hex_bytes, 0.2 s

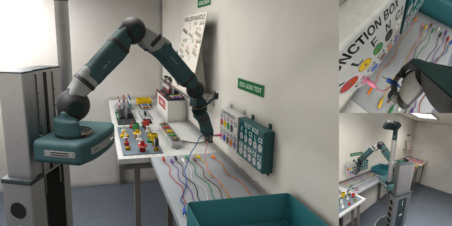R 170 438 1470, 13 72 68, 19 66 -73, 1, tips 18 35 106, 19 55 108, 7 45 63. Base. Camera 575, 0 22 98, 100 0 0

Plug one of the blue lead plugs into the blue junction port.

82486F8527F8819828FFD800800800800800800800800800800800800
